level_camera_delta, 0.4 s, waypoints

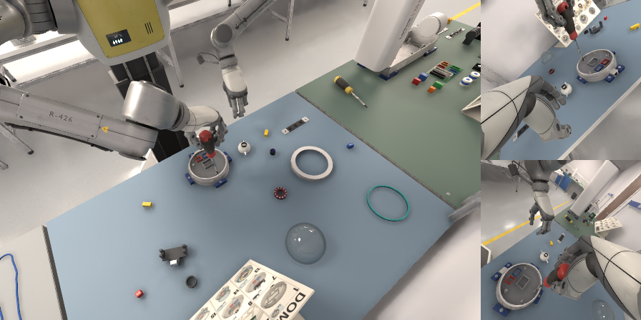R -113 506 437, 1 100 1, 78 -1 63, 26, tips 15 28 134, 26 69 135, 7 70 135, -11 65 132. L -48 612 675, 0 100 0, -40 0 92, 42, tips 14 -22 134, 26 -80 135, 7 -80 135, -11 -44 71. Base. Camera 705, -3 81 59, 100 4 0

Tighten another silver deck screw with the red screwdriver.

R499501500500511500485t494519495i498490497m501495499 L500500500500500500499t500500500i500500500m500500500r500500500 B500500500
